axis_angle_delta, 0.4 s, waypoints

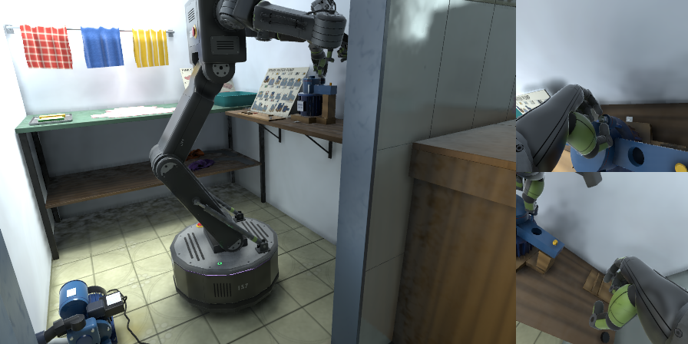R 473 -185 1036, 0 0 -100, 99 13 0, 23, tips 17 21 106, 17 73 107, 6 44 74, -10 40 66, -21 39 60. L 581 85 967, 0 0 -100, -76 -66 0, 8, tips 18 -30 106, 18 -63 107, 7 -44 69, -9 -40 61, -22 -40 55. Base. Camera -329 -1296 1027, 35 88 -32, 93 -38 -3

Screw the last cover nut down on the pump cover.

right position: 0.0 0.0 0.0; gripper: 2.4; thumb: 0.0 0.0 0.0; index: 0.0 0.1 0.0; middle: 0.0 0.0 0.0; ring: 0.0 0.0 0.0; little: 0.0 0.0 0.0
left position: -0.2 -0.3 0.0; rotation: 0.01 0.00 1.00 47.4; gripper: 0.1; thumb: 0.0 -0.5 0.0; index: 0.0 0.5 0.0; middle: -0.1 0.0 0.6; ring: -0.1 0.0 0.5; little: 0.0 0.1 0.5
base: 0.0 0.0 0.0
